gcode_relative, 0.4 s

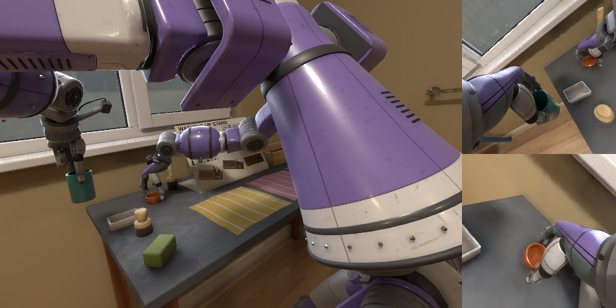R 595 101 25, 0 0 -100, 97 25 0, 80, tips 15 0 124, 24 94 125, 6 94 125, -10 40 66. L 448 328 193, 0 0 -100, -100 1 0, 47, tips 14 -13 124, 24 -75 126, 6 -76 124, -10 -43 56. Base. Camera -208 392 329, 74 -64 -21, -66 -74 -8

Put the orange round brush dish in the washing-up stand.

T1 G91 G1 X0.0 Y0.2 Z-0.4 A-0.2 B0.0 C0.2 S68.5
T1 M100 (thumb) 0.3 5.3 0.1
T1 M100 (index) 0.4 -6.2 -0.5
T1 M100 (middle) 0.0 -6.0 -0.5
T2 G91 G1 X0.0 Y0.0 Z0.0 A0.0 B0.0 C0.0 S32.5
